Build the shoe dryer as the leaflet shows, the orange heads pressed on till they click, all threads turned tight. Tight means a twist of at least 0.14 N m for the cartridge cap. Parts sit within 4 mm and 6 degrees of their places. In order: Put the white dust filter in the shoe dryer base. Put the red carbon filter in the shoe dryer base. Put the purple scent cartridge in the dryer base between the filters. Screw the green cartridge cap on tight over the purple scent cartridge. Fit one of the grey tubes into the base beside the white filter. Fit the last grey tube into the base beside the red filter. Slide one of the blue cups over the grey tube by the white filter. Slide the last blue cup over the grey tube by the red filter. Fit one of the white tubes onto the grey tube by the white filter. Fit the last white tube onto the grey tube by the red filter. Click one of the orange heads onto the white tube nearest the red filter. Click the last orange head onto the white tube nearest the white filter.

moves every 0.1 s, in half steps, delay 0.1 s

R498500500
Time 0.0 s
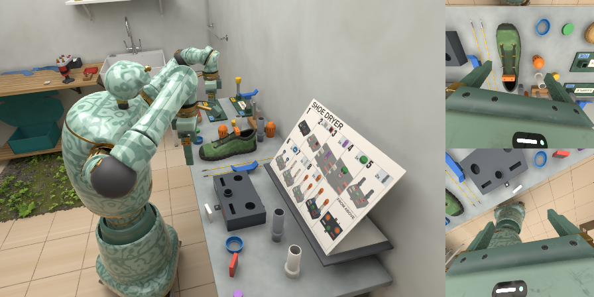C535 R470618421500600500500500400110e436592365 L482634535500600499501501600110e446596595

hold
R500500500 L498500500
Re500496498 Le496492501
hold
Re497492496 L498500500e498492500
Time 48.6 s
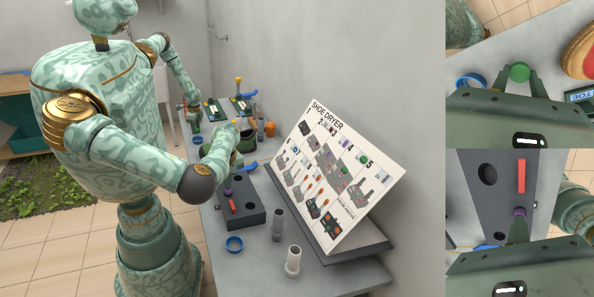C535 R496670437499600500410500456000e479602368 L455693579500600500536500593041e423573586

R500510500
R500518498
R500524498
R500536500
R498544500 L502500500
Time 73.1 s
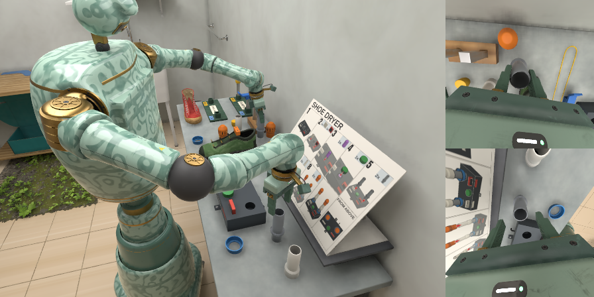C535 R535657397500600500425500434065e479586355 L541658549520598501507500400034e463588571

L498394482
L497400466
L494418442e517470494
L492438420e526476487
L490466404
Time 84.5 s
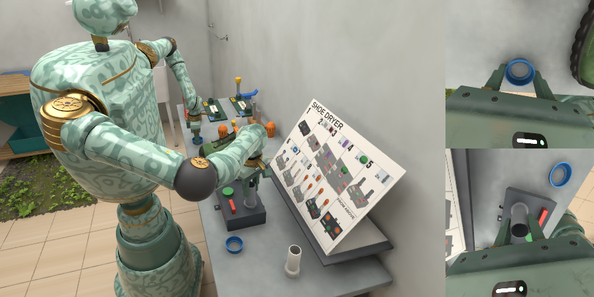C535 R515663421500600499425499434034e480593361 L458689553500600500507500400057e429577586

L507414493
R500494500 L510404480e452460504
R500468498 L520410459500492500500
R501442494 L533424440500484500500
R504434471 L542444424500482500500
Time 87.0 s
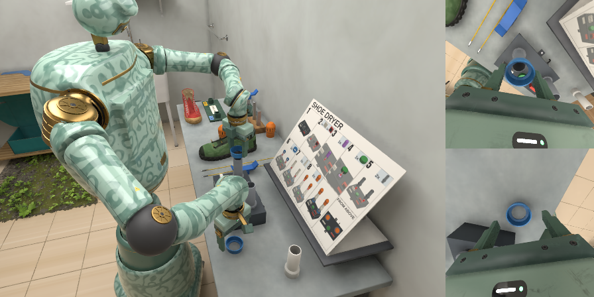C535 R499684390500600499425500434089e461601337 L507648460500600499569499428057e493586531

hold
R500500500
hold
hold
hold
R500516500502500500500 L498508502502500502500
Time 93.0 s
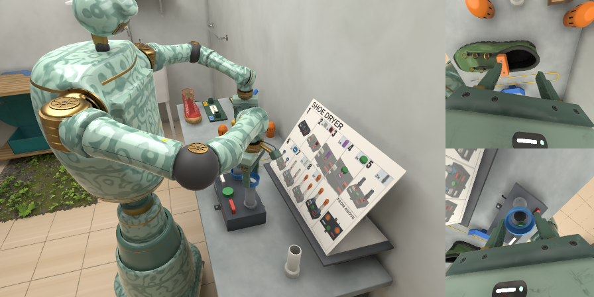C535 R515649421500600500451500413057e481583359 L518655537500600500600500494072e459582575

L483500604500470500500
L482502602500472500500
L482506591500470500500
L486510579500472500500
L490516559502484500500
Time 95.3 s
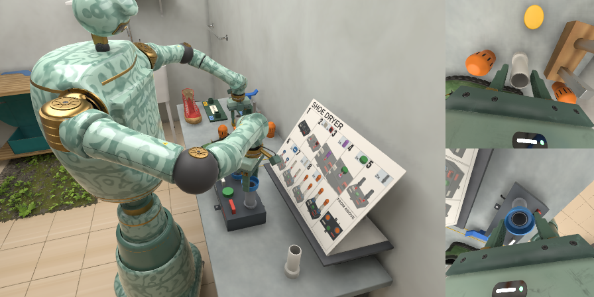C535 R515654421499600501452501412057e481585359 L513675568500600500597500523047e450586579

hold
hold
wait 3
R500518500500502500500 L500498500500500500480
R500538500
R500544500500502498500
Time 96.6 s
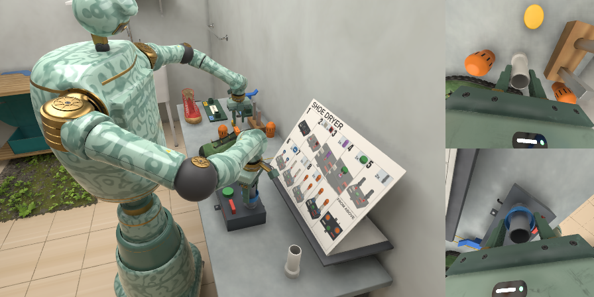C535 R515668421499600501451501413057e480593361 L513675568500600500597500523034e450585579

R498526502
R500512500
hold
hold
hold
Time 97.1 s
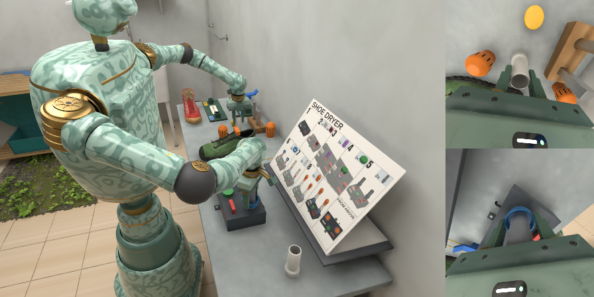C535 R515673421500600501450501413057e479596363 L513675568500600500597500523034e450585579

hold
R500502500 L502470500
R500500500500500500518 L502438500
L499412496
R500494498 L498400492
R510472490 L498394482
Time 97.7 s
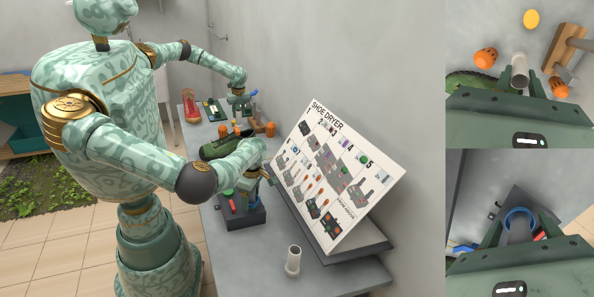C535 R515673421499600501450500413075e479596363 L513663568500600500597500523034e447581581

R526452476500502500500e501478485 L497398468500498500500
R546454458500514500500e501478484 L497410447500488500500
R565464440500526500500 L498424429498478500500
R573474430500528500500 L496444413498472502500
R570478422498526500497 L496460401500468502500e534490489
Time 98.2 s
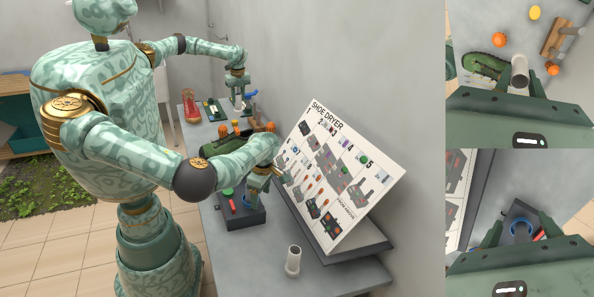C535 R527663410500600501440501420075e480590359 L512636555501600500594499534034e446575582

R558482415498526500500 L493476395500468500500
R549482408500526498497 L492484393498468500500
R533482401500524498500 L492488391498470500500
R520484398500524500496 L493488389500470500500
R512488401498526500500 L493490389500470500500
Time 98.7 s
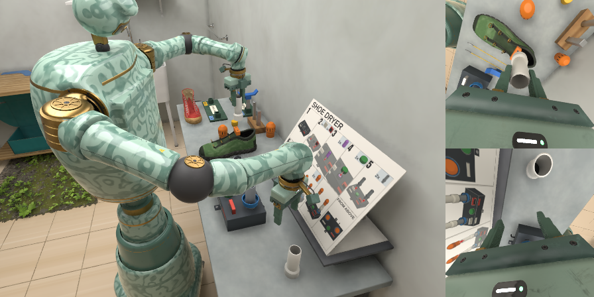C535 R540658385499600501423500437066e477586352 L511631526500600500580500560034e461574575

R506492411498526498500 L494490391498470500500
R503504434500516498500 L492490393498470498500
R503516454500506500500 L492490393498470498500
R501520477 L492490393498470500500
R499518494 L494490393498468500500
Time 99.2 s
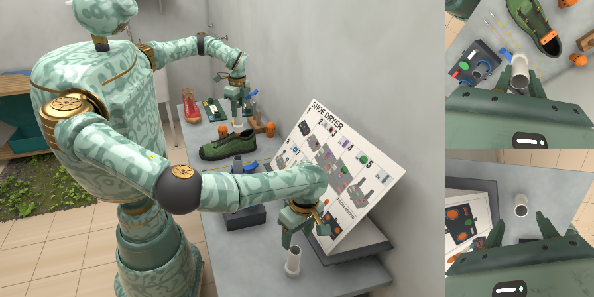C535 R541659366500600500414500449066e475587347 L509628496500600500560500580034e479572559

R498512500 L494490393500470500500
L492490393500470500500
L492492400498468498500
L494498411498470498500
L495510434498480500500
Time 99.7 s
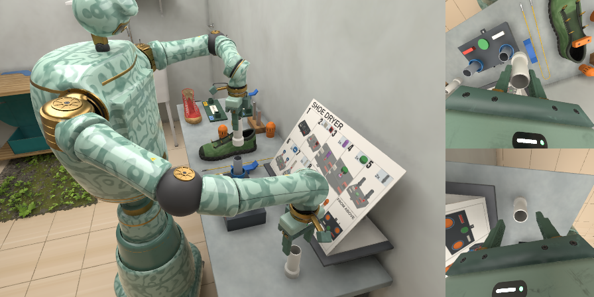C535 R541662366499600500414500449066e475588348 L507626468500600500534500594034e493566536

L497520456
L498522478498498498500
L499518496
L498510502
hold
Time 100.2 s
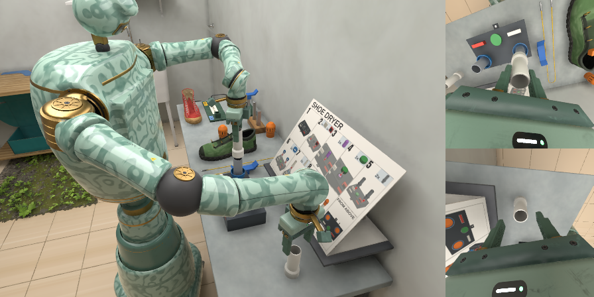C535 R541662366499600500414500449066e475588348 L506631460500600500528500596034e495569531

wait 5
R498498500
hold
hold
hold
R496524501500502498500 L498508500502500502500
R494550501 L496514501503500504500
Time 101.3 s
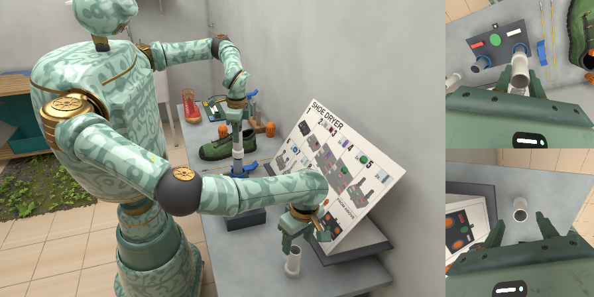C535 R541663366500600500414500450066e474589348 L506632460500600500528500596034e495569531

R496558501 L498516500
R500548500500500500481 L500514500
R498534500 L498512500
R498518500 L498510500
hold
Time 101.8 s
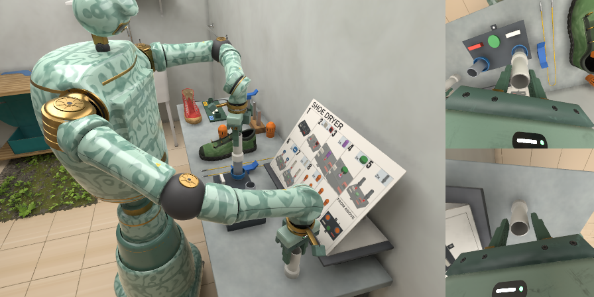C535 R540675366500600500414500450047e475595351 L506636460499600501528500596034e495572530

R500500500
hold
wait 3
R498500500500500500480 L498508500
L498518500
L500522500
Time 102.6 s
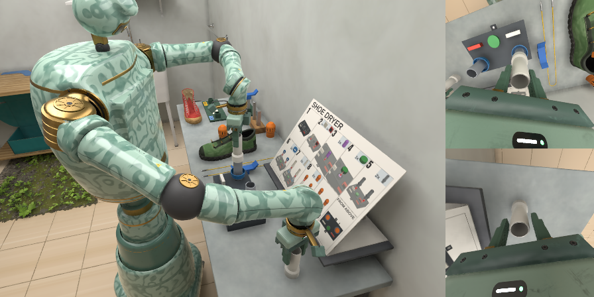C535 R540675366500600500414500450034e475595352 L506638460499600501528500596034e495573530

R500498500 L500520500
L498514500
L498508500
R500498500500500500490 L498508500
R500500500
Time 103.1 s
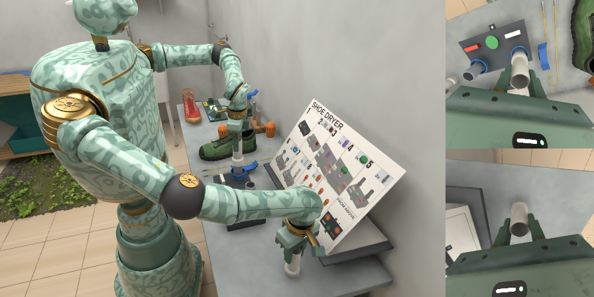C535 R540675366500600500414500450034e475595352 L506641460499600501528500596034e495575530

hold
hold
hold
hold
R500468500 L500504500
R498436502 L500500500500500500518
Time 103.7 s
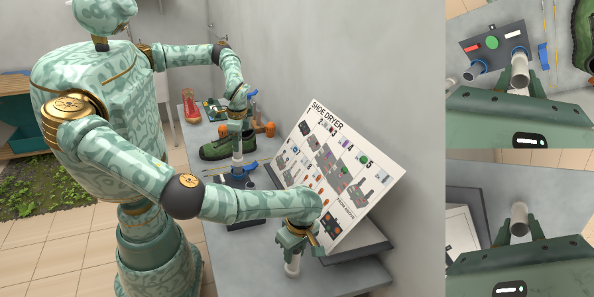C535 R540673366500600500414500450034e475594351 L506641460499600501528500596034e495575530

R491414516
R483406534e492456471 L498496500
R472412555 L498470502e499490504
R465426570 L501444506
R460440582 L511432524500498498500
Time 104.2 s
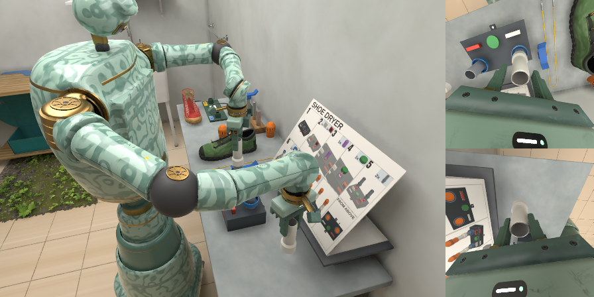C535 R536652375501600500414501450034e473584344 L506637460499600501528500596052e495574530

R457448587 L522434549499498496504
R457452588 L533466571499496494500
R457450590 L540502584499496494503
R457450590 L543522591499496494500
R457452588 L543528589498496492503
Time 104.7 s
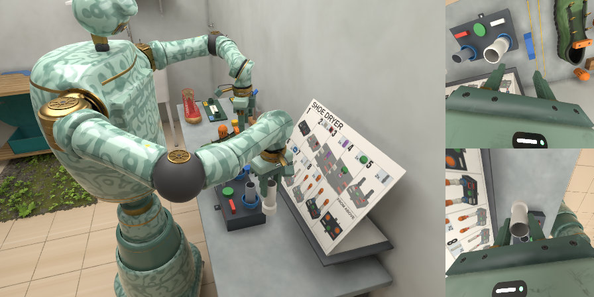C535 R526638399501600500413501450034e476578346 L514628477503600499526500597059e490568543

R458454584 L541530588498496492500
R459460580 L543530589500496492500
R468480564 L543530589500494492500
R479500545e512510528 L541532590498494492505
R488512523e505520515 L542530587498496492500
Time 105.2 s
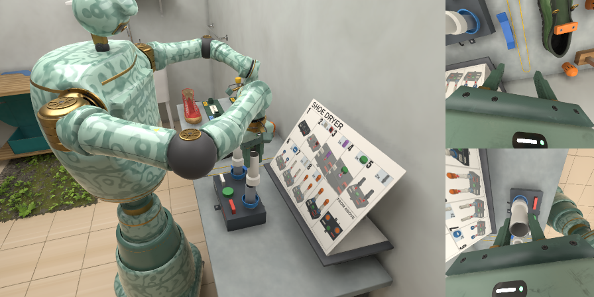C535 R516629419500600500413500450034e481573356 L526637501510599498521500598067e479575559

R495516507500500500500e501514506 L542528587500496492503
R498512500 L541530588500496492500
L541530588498496492500
L543530589498496492500
L542528587498494492505
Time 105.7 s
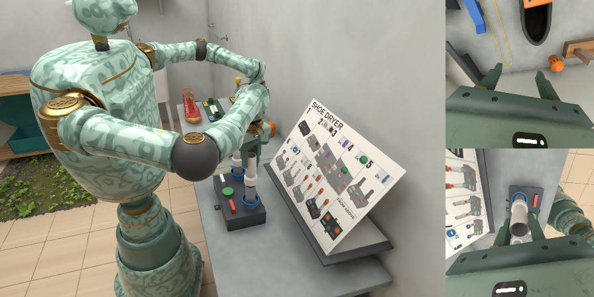C535 R515632421500600500413500450034e482576358 L538645525517598497518500598070e471580567

L542528587498494492500
L542530587500496492503
L542532587500496492500
L542534583498496490500
L535542572498496492500
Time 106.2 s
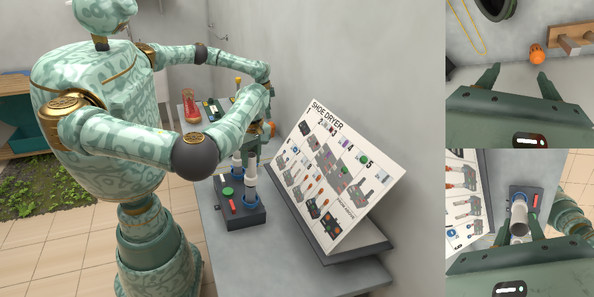C535 R515632421500600500413500450034e482576358 L551655552525597496513501599078e469585568

L529552559501496494500
L519552535
L509544514500498498503
L502532502500500498500
L502520498
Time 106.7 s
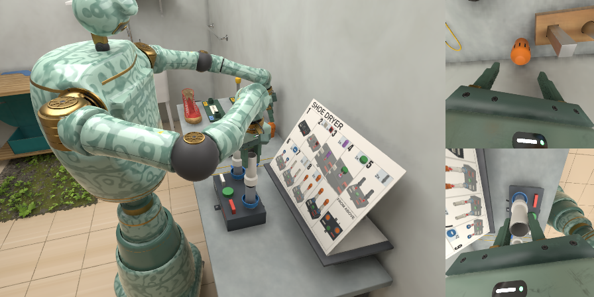C535 R515632421500600500413500450034e482576358 L556667561527596496511501599081e472592563

L500510498
hold
L500500498
hold
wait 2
R498506500 L500518498
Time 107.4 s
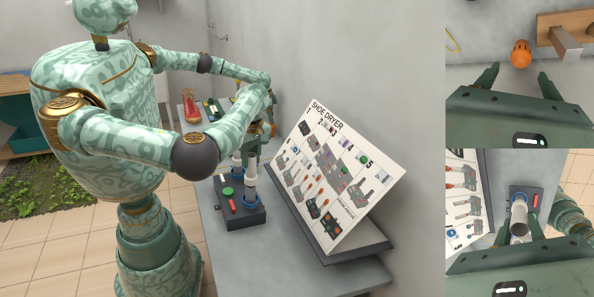C535 R515632421500600500413500450034e482576358 L556669561528596497511500599081e472593562

R498514500 L499538496
R498516500 L500548498
R498512500 L500546500
R498512500 L498538498
R498512500 L498528498500500500481
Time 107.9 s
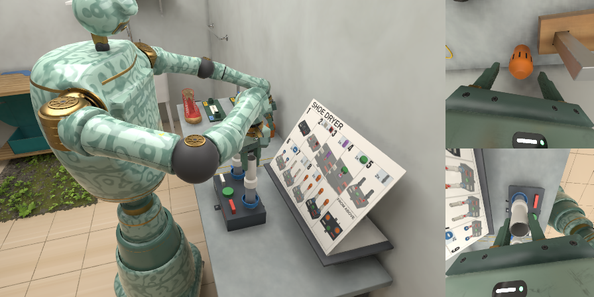C535 R515635421500600500414500450034e482578358 L556679560528596496511500599081e475599556

L498518500
L500510500
hold
hold
hold
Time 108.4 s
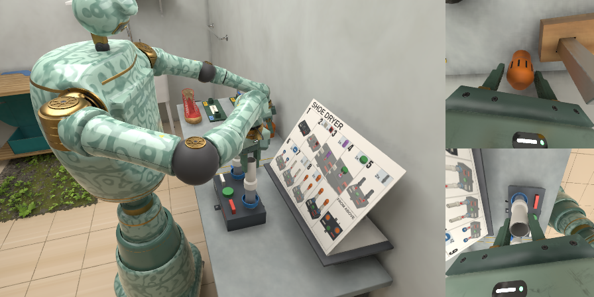C535 R515637421500600500414500450034e482579358 L556683560527596496511500599062e475601554

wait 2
R500508500 L500498500500500500460
R500518500 L500498500500500500460
R498522498 L500500498500500500460
R498520498 L500500498500500500490
R498514500 L498500498500500500490
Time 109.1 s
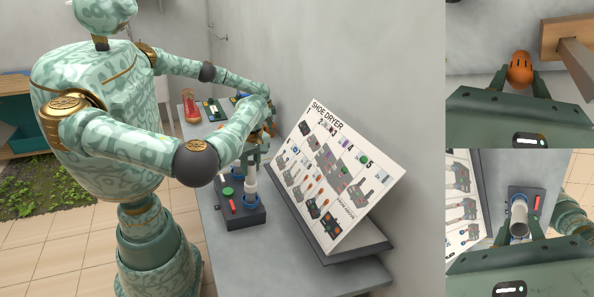C535 R515641421500600500413500450034e481580358 L556683560527596496511500599048e475601554

R500508500 L498500500500500500490
R500508500
hold
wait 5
L502500500
hold
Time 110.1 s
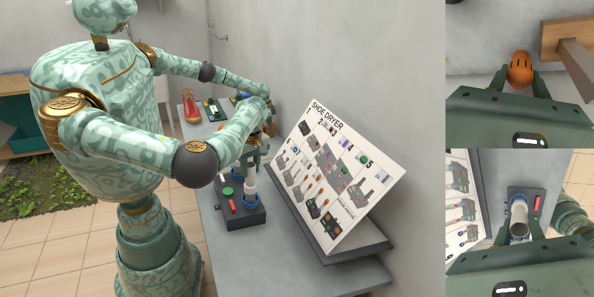C535 R515641421500600500413500450034e481581359 L556683560527596496511501599048e476601554

hold
hold
R500504500 L499474486
R500500500500500500518 L494446471e482460542
L483436448
R498494498 L476442425
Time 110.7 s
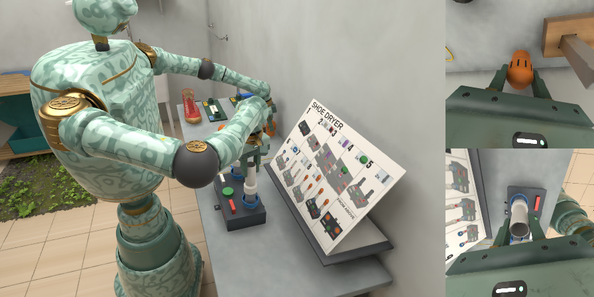C535 R515642421500600500413500450049e481581359 L556677557528596497511500599048e474597559

R498472498 L474448412
R497448495 L473452408
R488432482 L472456406
R478430464 L472456404
R465456440 L472456404500500500500
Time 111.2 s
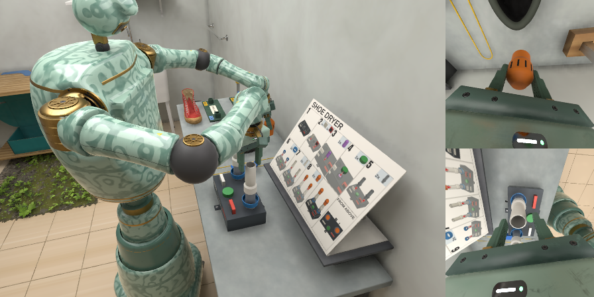C535 R513630419500600500413500450052e480573353 L548663532527596497511500599048e471588564

R456488423e458500427 L472456404e520478488
R451510418 L474456405
R451520418 L474458405
R451524420 L472458406
R449524421 L472456406
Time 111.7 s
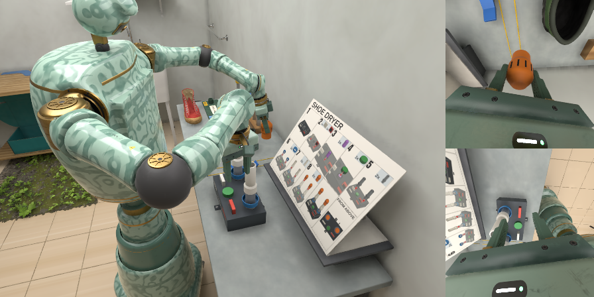C535 R501629398501600500414501450052e466574333 L541651506527596497511500599048e478584559

R451524418 L472456406
R453524420 L472458406
R457528429 L473458408
R463532440 L473458408
R475532460 L475458407
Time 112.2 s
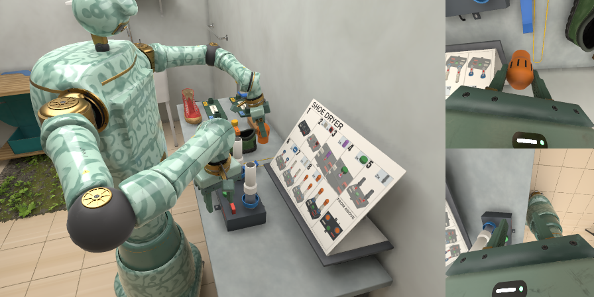C535 R488637378500600500414500450052e446576319 L533639481527596497511500599048e488579545

R485528479 L475458407
R494518491 L475456407
L473456408
L472458406498500500500
L472458406
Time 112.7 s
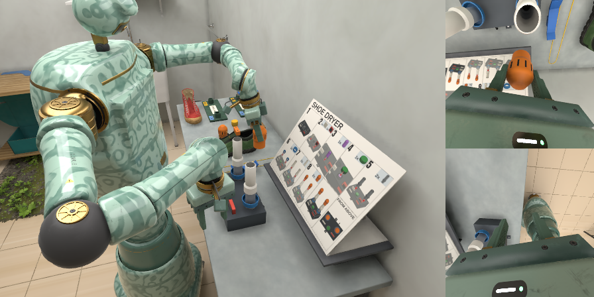C535 R486642373500600500414500450052e443577317 L526628455527596497511500599048e496570525

L473458408
L473458410
L473460410
L474466415
L480486435
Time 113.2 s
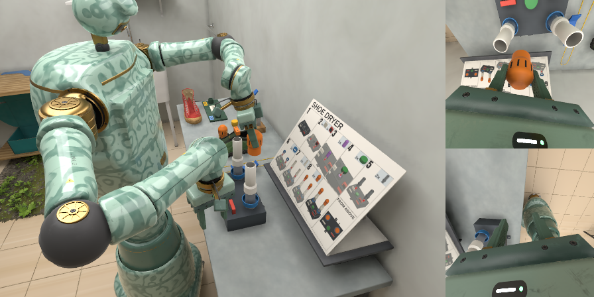C535 R486641373500600500414500450052e443577317 L519617430526596497511500599048e497561501

L487504456
L494514479
L497516495
L500512500
hold
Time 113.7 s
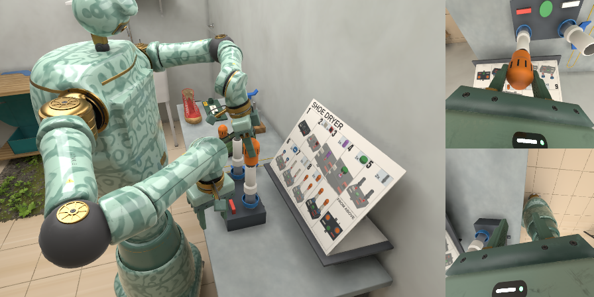C535 R486641373500600500414500450052e443577317 L516619422527596497511500599048e496562495

hold
L498498500
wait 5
L498498502
hold
L498498500
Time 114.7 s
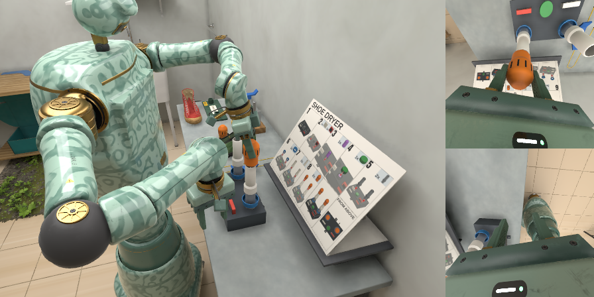C535 R486641373500600500414500450052e443577317 L516619422527596497511500599048e497562496

hold
hold
L498502502
L497504505
L497506505
L498506502
